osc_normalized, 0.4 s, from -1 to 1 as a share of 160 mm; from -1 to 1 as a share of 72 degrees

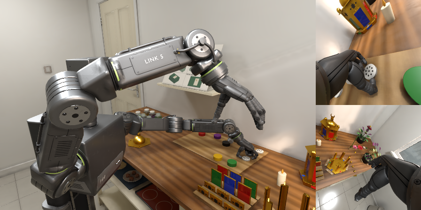R 568 -107 1299, 0 0 -100, 100 0 0, 81, tips 13 -10 103, 18 89 104, 3 90 105, -11 90 102, -24 88 86. L 665 459 871, 0 0 -100, -100 1 0, 30, tips 13 -10 92, 13 -68 92, 5 -37 62, -8 -34 55, -18 -33 50. Base. Camera 539 -609 1491, -31 91 -29, 95 30 -5

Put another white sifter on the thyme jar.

[-0.002, -0.001, 0.001, 0.000, 0.000, 0.000, -1.00, 0.000, 0.000, 0.000, 0.000, 0.000, 0.000, 0.000, 0.000, 0.000, 0.000, 0.000, 0.000, 0.000, 0.000, 0.000, -0.003, 0.001, -0.019, 0.000, 0.000, 0.000, 0.21, 0.000, 0.000, 0.000, 0.000, 0.000, 0.000, 0.007, 0.000, -0.001, 0.001, 0.001, 0.006, 0.000, 0.000, 0.000, 0.000, 0.000, 0.000]
